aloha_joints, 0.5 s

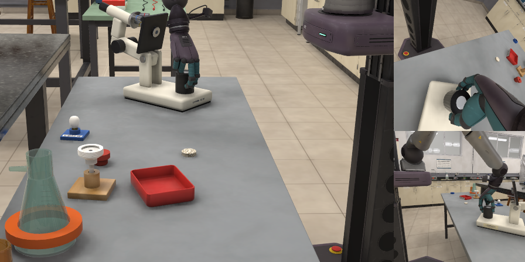R joints 66 69 46 89 -38 56 -116, 437 -243 81, 8 -29 -95, -24 92 -30, 52, tips 15 13 124, 24 79 125, 6 80 125, -10 42 56, -22 42 51. Torso joints 775. Camera 787 1499 529, -20 -92 -33, -98 21 1
[1.156, 1.197, 0.805, 1.553, -0.656, 0.979, -2.017, 0.54, 0.015, 0.013, 0.124, 0.024, 0.079, 0.125, 0.006, 0.080, 0.125, -0.010, 0.042, 0.056, -0.022, 0.042, 0.051, 0.775]

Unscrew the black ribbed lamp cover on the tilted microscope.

[1.135, 1.218, 0.835, 1.538, -0.764, 1.096, -2.283, 0.39, 0.017, 0.041, 0.118, 0.022, 0.062, 0.123, 0.006, 0.063, 0.121, -0.011, 0.042, 0.057, -0.021, 0.041, 0.051, 0.775]
